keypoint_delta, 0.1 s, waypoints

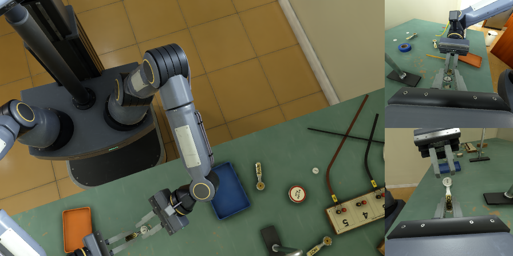R -178 1048 -13, 81 40 42, 43 7 -90, 14. L -131 991 8, -73 48 -47, -54 0 84, 23. Base. Camera 1109, 0 96 29, 100 0 0

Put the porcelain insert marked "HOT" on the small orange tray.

R501498500504505487492503513 L497509498501499499501499499 B501500500
